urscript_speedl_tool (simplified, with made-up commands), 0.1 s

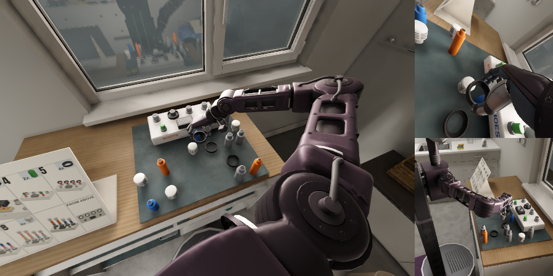R -29 480 381, 0 100 0, -99 0 14, 51, tips 12 9 104, 20 72 105, 5 72 105, -9 35 48, -18 35 43. Base. Head -37 51. Camera 593, 0 79 61, 100 0 0

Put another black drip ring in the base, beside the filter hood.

speedl(in_tool([-0.167, 0.101, -0.058, -0.03, -0.05, 0.72]), a=5)
rq_move(141)
set_thumb([0.000, 0.000, 0.000])
set_index([0.000, 0.000, 0.000])
set_middle([0.000, 0.000, 0.000])
set_ring([0.000, 0.000, 0.000])
set_little([0.000, 0.000, 0.000])
set_base([0.000, 0.000, 0.00])
set_head([0.00, 0.00])
